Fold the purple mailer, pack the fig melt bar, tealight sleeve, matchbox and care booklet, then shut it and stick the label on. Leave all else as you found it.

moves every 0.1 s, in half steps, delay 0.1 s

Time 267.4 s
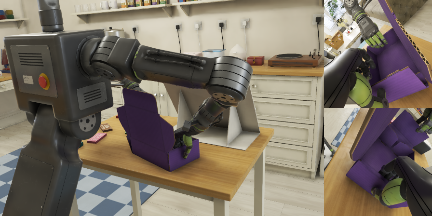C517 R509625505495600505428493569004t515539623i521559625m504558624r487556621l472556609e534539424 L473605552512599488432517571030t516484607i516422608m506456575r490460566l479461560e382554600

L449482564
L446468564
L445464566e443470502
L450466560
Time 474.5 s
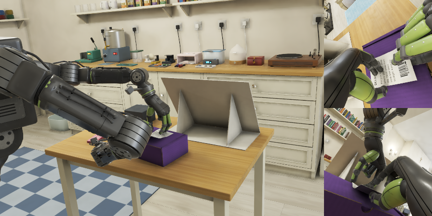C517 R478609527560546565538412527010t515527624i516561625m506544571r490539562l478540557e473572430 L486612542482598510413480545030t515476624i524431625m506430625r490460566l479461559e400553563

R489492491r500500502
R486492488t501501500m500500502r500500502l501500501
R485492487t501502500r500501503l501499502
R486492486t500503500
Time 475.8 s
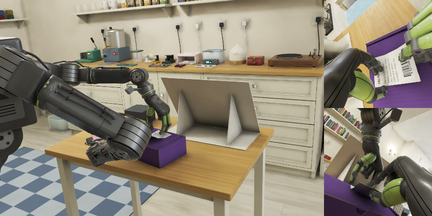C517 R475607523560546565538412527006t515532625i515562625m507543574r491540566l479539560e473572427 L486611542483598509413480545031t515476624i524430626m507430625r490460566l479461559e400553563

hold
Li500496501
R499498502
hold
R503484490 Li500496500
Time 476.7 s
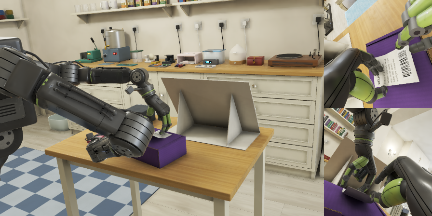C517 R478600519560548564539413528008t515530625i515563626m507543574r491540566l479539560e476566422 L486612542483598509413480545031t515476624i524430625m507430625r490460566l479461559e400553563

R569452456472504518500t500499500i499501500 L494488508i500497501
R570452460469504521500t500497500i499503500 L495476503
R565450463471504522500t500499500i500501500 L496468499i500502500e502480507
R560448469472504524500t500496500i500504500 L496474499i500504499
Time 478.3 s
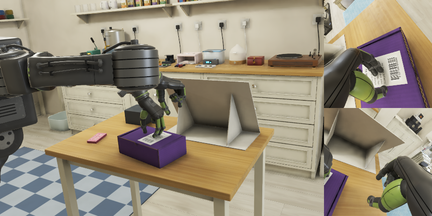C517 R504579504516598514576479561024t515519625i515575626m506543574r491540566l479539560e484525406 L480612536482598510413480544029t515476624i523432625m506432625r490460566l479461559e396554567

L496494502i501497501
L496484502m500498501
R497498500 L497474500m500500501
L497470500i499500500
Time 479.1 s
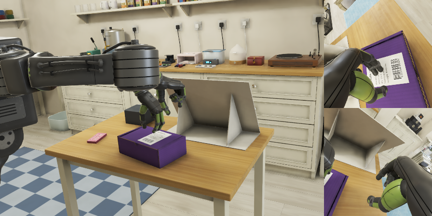C517 R504579504516598514576479561024t515519625i515575626m506543574r491540566l479539560e484525406 L479607536482598510413479544031t515476624i523430626m507431626r490460566l479461559e397552568

L463508463
L474520475
L486528488
L494522495
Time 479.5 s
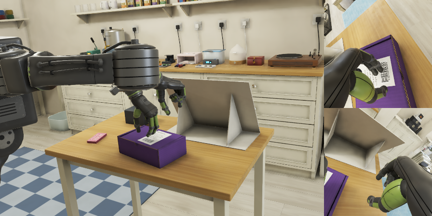C517 R504579504516598514576479561024t515519625i515575626m506543574r491540566l479539560e484525406 L473609529482598510413479544030t515476624i523431626m507431626r490460566l479461559e394553570

L497514500
hold
L496504502m500499500
Li501499500
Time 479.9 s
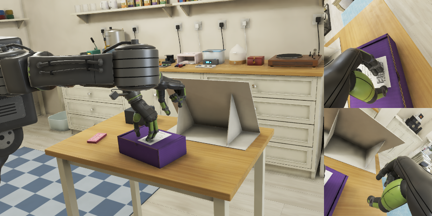C517 R504579504516598514576479561024t515519625i515575626m506543574r491540566l479539560e484525406 L473612528482598510413480544029t515476624i523432625m507432626r490460566l479461559e394555570

Lm499498500
L496494502i501498500
L494478500
L497466500
L496464502
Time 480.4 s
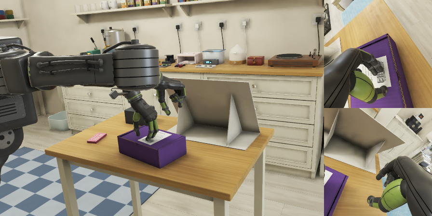C517 R504579504516598513576479561024t515519625i515575626m506543574r491540566l479539560e484525406 L473611529482598510413479544031t515476624i524430625m506430625r490460566l479461559e394554570

L485466508500496497500m501500500
L472470518498492493500t500501500i499499500m501499500
L452478535496486489500
L433484551496478483500t500502500i500499500m500498500e414504561
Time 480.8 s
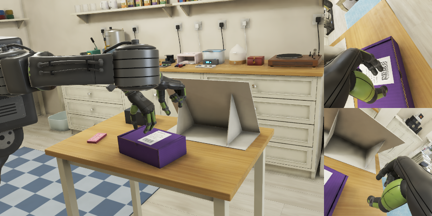C517 R504579504516598514576479561024t515519625i515575626m506543574r491540566l479539560e484525406 L471604530484598509411482542031t515476624i524430625m506430625r490460566l479461559e391552574

L424486559494474479500i500499500
L420488561494474479500t500502500i500498500
L419488560497474479500m500499500
L419488560497474479500t500502500i500498500m500498500
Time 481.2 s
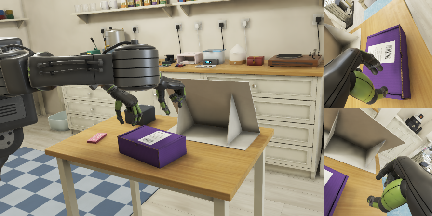C517 R504579504516598514576479561024t515519625i515575626m506543574r491540566l479539560e484525406 L456601543497600503403496525035t515478624i524428625m506428625r490460566l479461559e369553587

L419488560494474479500
L420488561494474479500t500502500i500499500
L428488554495476481500m500499500
L437490547497480485500
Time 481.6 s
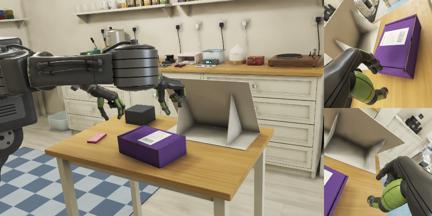C517 R504579504516598514576479561024t515519625i515575626m506543574r491540566l479539560e484525406 L439599556513599501401513505039t515480624i524426625m507426625r490460566l479461559e340554592

L460494529498486490500
L484498510
L497500500
hold
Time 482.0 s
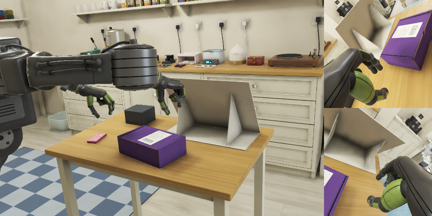C517 R504579504516598513576479561024t515519625i515575626m506543574r491540566l479539560e484525406 L430597563521598501402521494040t514481624i524426625m507425625r490460566l479461559e326552591

hold
hold
hold
hold
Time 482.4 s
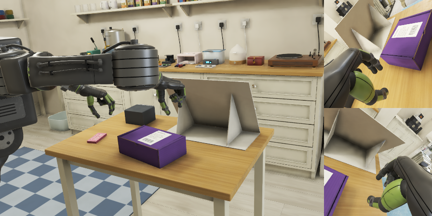C517 R504579504516598513576479561024t515519625i515575626m506543574r491540566l479539560e484525406 L431597563521598501402521494040t514481624i524426625m507425625r490460566l479461559e326552591

hold
hold
hold
hold
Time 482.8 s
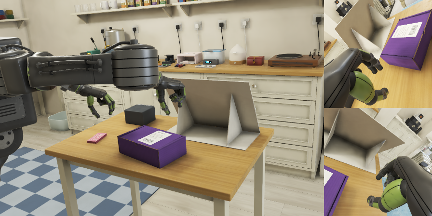C517 R504579504516598513576479561024t515519625i515575626m506543574r491540566l479539560e484525406 L431597563521598501402521494040t514481624i524426625m507425625r490460566l479461559e326552591

hold
hold
hold
hold
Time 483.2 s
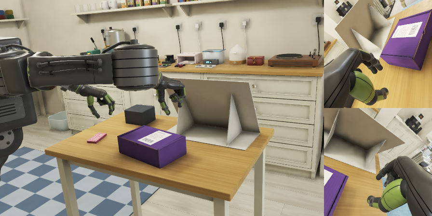C517 R504579504516598513576479561024t515519625i515575626m506543574r491540566l479539560e484525406 L431597563521598501402521494040t514481624i524426625m507425625r490460566l479461559e326552591

done
